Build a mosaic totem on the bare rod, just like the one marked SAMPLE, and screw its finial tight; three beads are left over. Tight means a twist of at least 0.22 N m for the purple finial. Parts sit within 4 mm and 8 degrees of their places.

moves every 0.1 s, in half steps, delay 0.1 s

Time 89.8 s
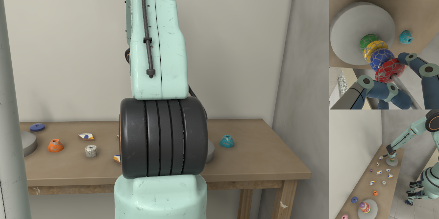C522 R518591471556583506582444509053t500529602i533515652m465518652e493477408

hold
Ri510506500m492505500
Rm490506499
Ri511507500m490506499
Ri507505498m494504498
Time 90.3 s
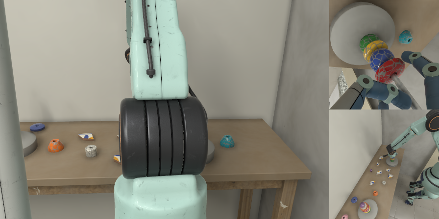C522 R518591471556583506582444509066t500529602i541521652m458523652e493477408

Ri504504498m498502498
Ri503504498m498502498
Ri501503498m499502498
Ri500501498m500501498
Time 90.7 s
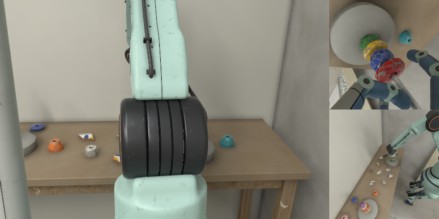C522 R518591471556583506582444509072t500529602i545525649m455525649e493477408

Ri499500498m501500498
Ri498499498m502499498
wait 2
R500466500
R500426502m501500500
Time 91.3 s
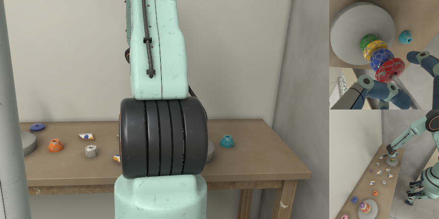C522 R518591471556583506582444509069t500529602i543524647m457524647e493476406

R500398502
R500392500
R500406500
R500428500
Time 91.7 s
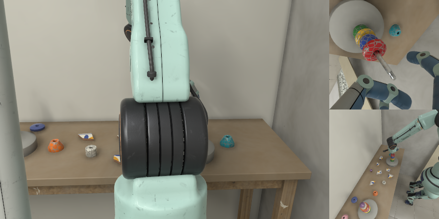C522 R518568471556583506582444509069t500529602i543524647m458525647e495468395

R500462500
R500486500
hold
hold
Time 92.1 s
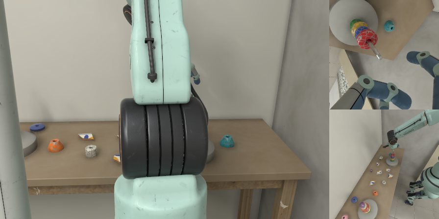C522 R518561471556583506582444509068t500529602i543524647m458525647e495467393

hold
B501503500
B501507500
B502510500
B502513500
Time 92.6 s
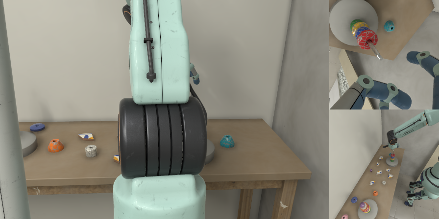C522 R517561471556583506582444509068t500529602i543524647m458525647e492467393

B503516500
B504519500
B504523500
B504525501
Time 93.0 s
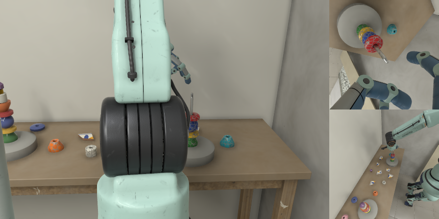C522 R509561472556583506582444509068t500529602i543524647m458525647e484467395

B505527501
B506530500
B506532500
B506533500
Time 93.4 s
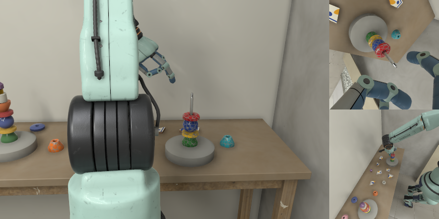C522 R496561474556583506582444509068t500529602i543524647m458525647e471467397

B507534501
B507536501
B507537500
B507538500
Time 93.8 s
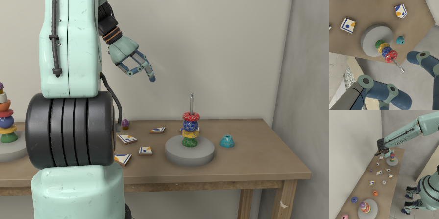C522 R480561477556583506582444509068t500529602i543524647m458525647e455467400

B507539500
B507538500
B507538501
B507538501
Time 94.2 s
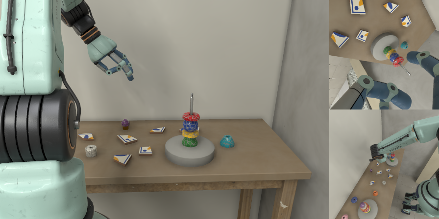C522 R463561480556583506582444509068t500529602i543524647m458525647e438467402

B507537500
B507536500
B506535500
B506533501
